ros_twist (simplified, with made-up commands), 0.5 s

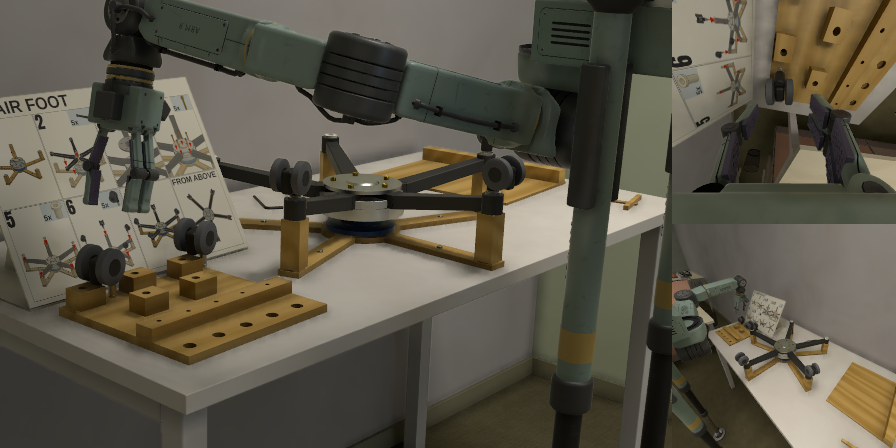R 649 431 156, -6 24 -97, -98 -21 1, 64. Base. Camera -487 1323 513, 62 -74 -26, -76 -65 3

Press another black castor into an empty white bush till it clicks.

twist: {linear: {x: 0.002, y: 0.016, z: -0.039}, angular: {x: 0.00, y: 0.00, z: 0.00}}
gripper: {position: 0.064}
cmd_vel: {linear: {x: 0.000, y: 0.000}, angular: {z: 0.000}}
